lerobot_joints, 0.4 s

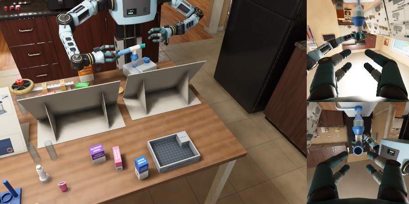R joints 63 65 -79 70 -9 97 -17, 444 -261 1087, -21 98 -2, -98 -21 0, 42, tips 19 -29 131, 19 29 131, -19 29 131, -19 -29 131. L joints 21 58 -45 130 -47 23 11, 381 -1 1109, 19 -98 0, 98 19 2, 30, tips 19 23 130, 19 -23 131, -19 -23 131, -19 23 131. Torso joints 755. Base. Camera 1576 -543 1731, -68 32 -66, 40 91 3
{"right_j1.pos": 62.8, "right_j2.pos": 64.9, "right_j3.pos": -79.3, "right_j4.pos": 70.1, "right_j5.pos": -9.2, "right_j6.pos": 96.7, "right_j7.pos": -17.1, "right_grip.pos": 37, "right_thumb_x.pos": 18.9, "right_thumb_y.pos": -29.2, "right_thumb_z.pos": 131.2, "right_index_x.pos": 18.6, "right_index_y.pos": 28.7, "right_index_z.pos": 130.9, "right_middle_x.pos": -18.6, "right_middle_y.pos": 28.7, "right_middle_z.pos": 130.8, "right_ring_x.pos": -18.6, "right_ring_y.pos": -28.9, "right_ring_z.pos": 130.8, "left_j1.pos": 21.4, "left_j2.pos": 57.7, "left_j3.pos": -44.8, "left_j4.pos": 129.6, "left_j5.pos": -46.9, "left_j6.pos": 23.0, "left_j7.pos": 11.3, "left_grip.pos": 27, "left_thumb_x.pos": 19.1, "left_thumb_y.pos": 23.0, "left_thumb_z.pos": 130.4, "left_index_x.pos": 18.6, "left_index_y.pos": -22.8, "left_index_z.pos": 130.9, "left_middle_x.pos": -18.6, "left_middle_y.pos": -23.0, "left_middle_z.pos": 131.3, "left_ring_x.pos": -18.6, "left_ring_y.pos": 22.7, "left_ring_z.pos": 130.6, "t1.pos": 755.2, "forward.pos": 0.0, "left.pos": 0.0, "turn_left.pos": 0.0}

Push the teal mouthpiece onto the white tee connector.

{"right_j1.pos": 65.0, "right_j2.pos": 64.6, "right_j3.pos": -78.0, "right_j4.pos": 64.7, "right_j5.pos": -9.2, "right_j6.pos": 102.3, "right_j7.pos": -14.6, "right_grip.pos": 37, "right_thumb_x.pos": 18.9, "right_thumb_y.pos": -29.1, "right_thumb_z.pos": 131.2, "right_index_x.pos": 18.6, "right_index_y.pos": 28.4, "right_index_z.pos": 130.7, "right_middle_x.pos": -18.6, "right_middle_y.pos": 28.5, "right_middle_z.pos": 130.8, "right_ring_x.pos": -18.6, "right_ring_y.pos": -29.0, "right_ring_z.pos": 130.7, "left_j1.pos": 21.4, "left_j2.pos": 57.6, "left_j3.pos": -44.8, "left_j4.pos": 129.6, "left_j5.pos": -46.9, "left_j6.pos": 23.0, "left_j7.pos": 11.3, "left_grip.pos": 26, "left_thumb_x.pos": 19.1, "left_thumb_y.pos": 22.9, "left_thumb_z.pos": 130.5, "left_index_x.pos": 18.6, "left_index_y.pos": -23.2, "left_index_z.pos": 130.9, "left_middle_x.pos": -18.6, "left_middle_y.pos": -23.0, "left_middle_z.pos": 131.4, "left_ring_x.pos": -18.6, "left_ring_y.pos": 22.3, "left_ring_z.pos": 130.3, "t1.pos": 755.2, "forward.pos": 0.0, "left.pos": 0.1, "turn_left.pos": 0.0}
